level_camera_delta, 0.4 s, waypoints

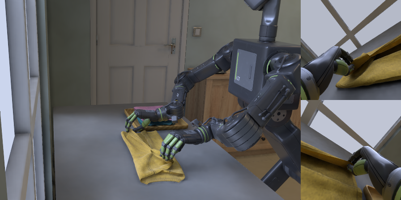R -65 516 1340, -62 77 -13, -76 -63 -12, 0, tips 16 42 122, 21 58 125, 4 56 125, -13 52 121, -28 54 109. L 77 505 1079, -58 77 -27, 69 64 34, 0, tips 15 -43 122, 21 -57 124, 4 -57 124, -13 -54 122, -28 -56 109. Base. Camera 1331, 1 27 96, 100 -4 0

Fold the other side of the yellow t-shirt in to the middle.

R501501500500500501501t500508497i499492498m500498499r500500500l500500500 L501503500500500500501t501495498i500506498m500501500r500500500l500500500 B500500500
